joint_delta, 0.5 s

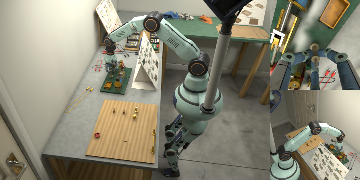R joints 14 45 78 3 51 -14, 583 -146 941, 2 2 -100, 100 -5 2, 12, tips 0 -13 146, 13 8 146, -12 7 146. Torso joints 314. Base. Camera 266 1120 1853, 8 -76 -65, -99 -12 3

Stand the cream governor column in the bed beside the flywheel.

R500511502501487498488t500510495i488493493m511492494 B500500500
